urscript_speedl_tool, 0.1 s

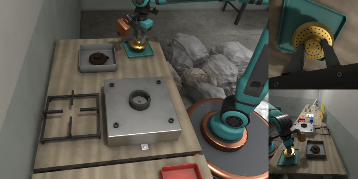R 63 598 928, 0 100 0, 75 0 -66, 35. Camera 666, 5 72 69, 100 -7 0

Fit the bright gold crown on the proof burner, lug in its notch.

speedl(in_tool([-0.088, 0.115, -0.071, 0.00, 0.02, 1.24]), a=5)
rq_move(255)
